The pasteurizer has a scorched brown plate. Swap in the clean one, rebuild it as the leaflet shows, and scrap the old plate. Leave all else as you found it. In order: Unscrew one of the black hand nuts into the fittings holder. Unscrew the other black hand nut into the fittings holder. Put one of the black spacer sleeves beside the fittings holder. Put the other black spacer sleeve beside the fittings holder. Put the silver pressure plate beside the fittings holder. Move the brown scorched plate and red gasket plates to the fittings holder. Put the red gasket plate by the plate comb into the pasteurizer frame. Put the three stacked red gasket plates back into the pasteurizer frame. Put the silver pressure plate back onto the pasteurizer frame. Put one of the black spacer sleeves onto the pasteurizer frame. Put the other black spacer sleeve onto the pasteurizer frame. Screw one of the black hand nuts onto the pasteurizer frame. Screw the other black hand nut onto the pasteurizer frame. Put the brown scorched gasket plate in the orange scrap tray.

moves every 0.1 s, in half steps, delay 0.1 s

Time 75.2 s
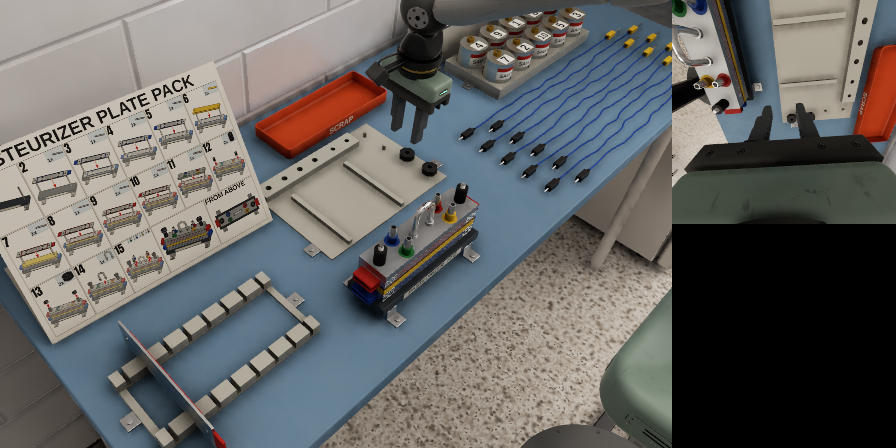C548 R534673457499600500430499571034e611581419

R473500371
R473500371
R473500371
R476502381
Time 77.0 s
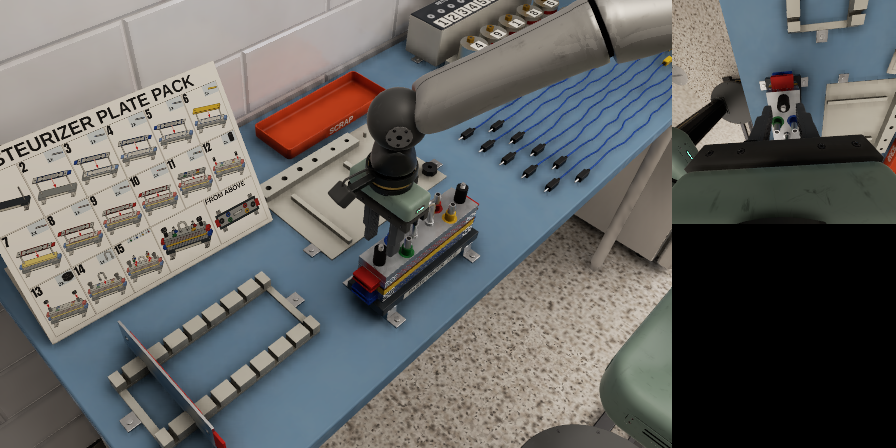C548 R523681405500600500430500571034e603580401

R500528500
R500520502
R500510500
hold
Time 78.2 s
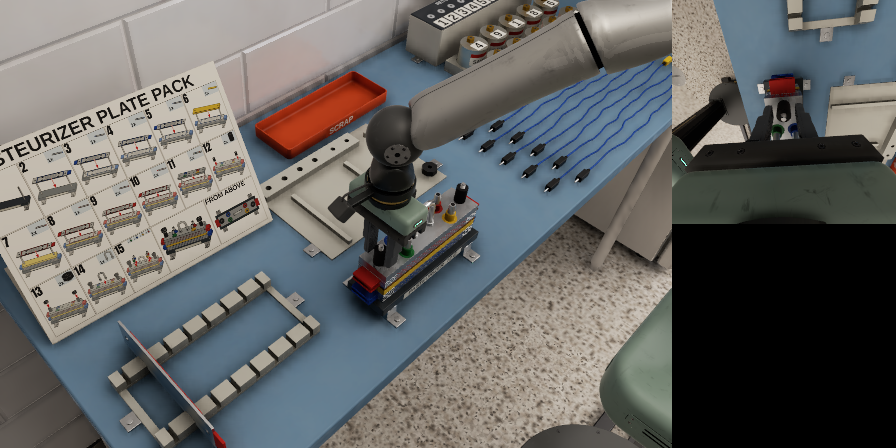C548 R523687405500600500430500571019e600582401

hold
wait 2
R500482500
R500464500
R500452500
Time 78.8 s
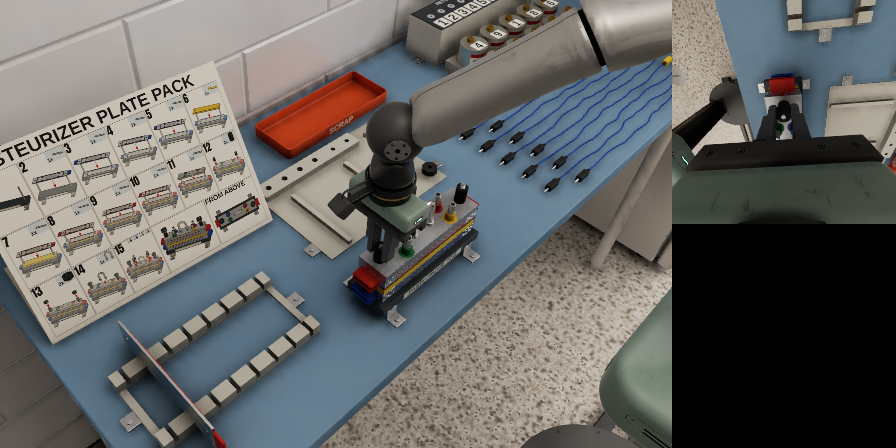C548 R523684405500600500430500571019e601581401

R500448502
R503442518
R506442542
R510462582
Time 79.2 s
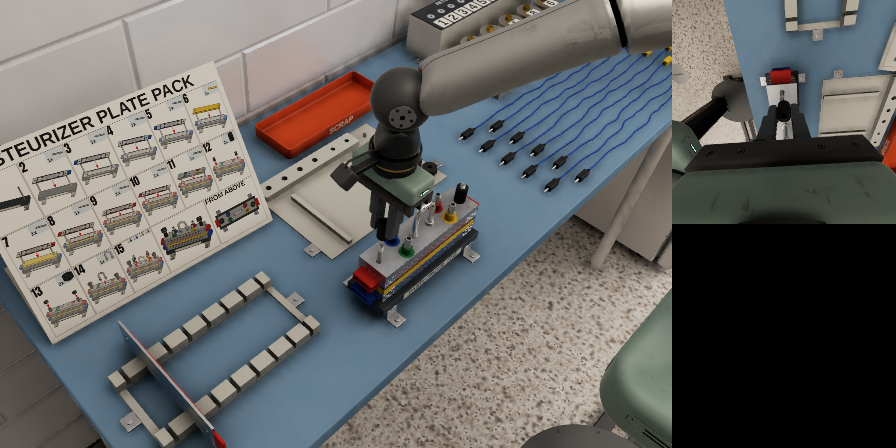C548 R524672408500600500430500571019e605578400

R516488613
R519500629
R519502631
R519500631
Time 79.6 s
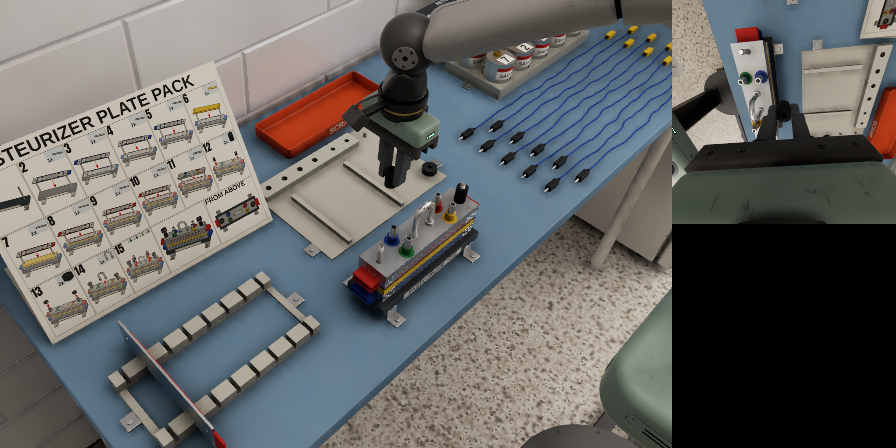C548 R528669433500600500430501571019e609578408

R519502631
R519508629
R519520625
R516540619
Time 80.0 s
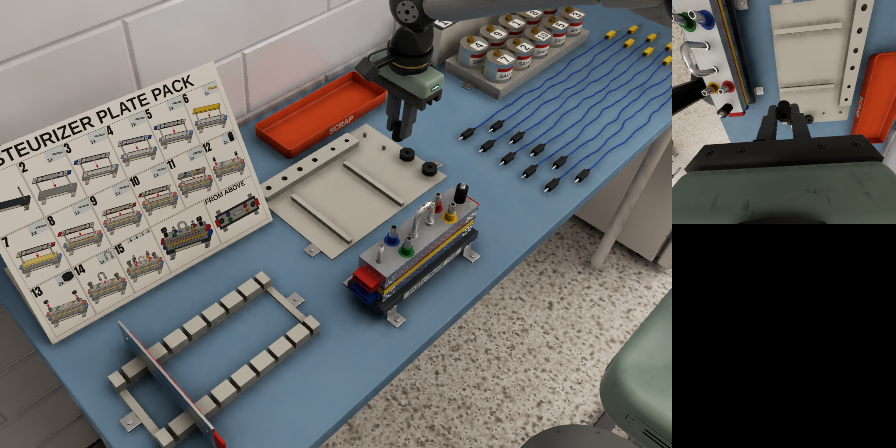C548 R532670462500600500430501571019e608583420

R516564609
R513590589
R510606566
R504610538
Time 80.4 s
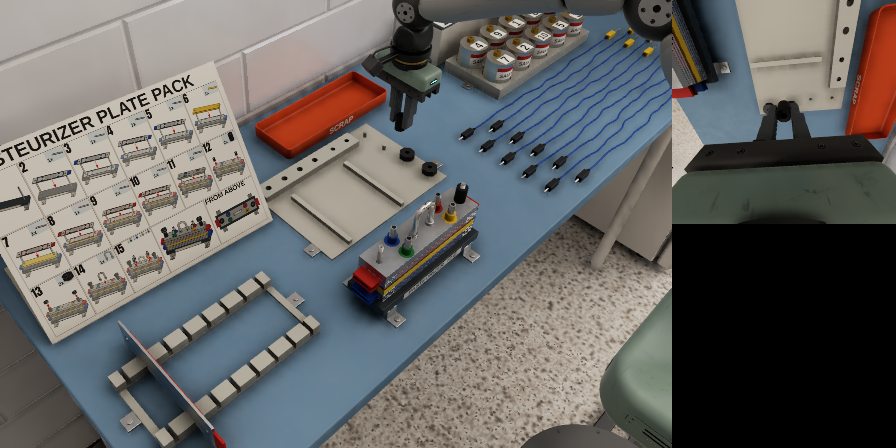C548 R536687484500600499430501571019e605594434

R501604518
R500580506
R500552502
R500524500
